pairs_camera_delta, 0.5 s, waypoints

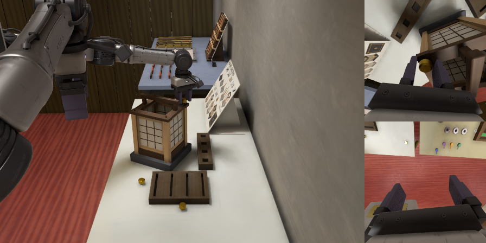R -204 -39 667, 1 89 45, 24 43 -87, 94. L 6 -99 1489, 2 89 45, -86 24 -44, 35. Base. Camera 854, -2 -89 -45

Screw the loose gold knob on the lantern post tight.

L: position x=+0 y=+3 z=+1 grip=-21
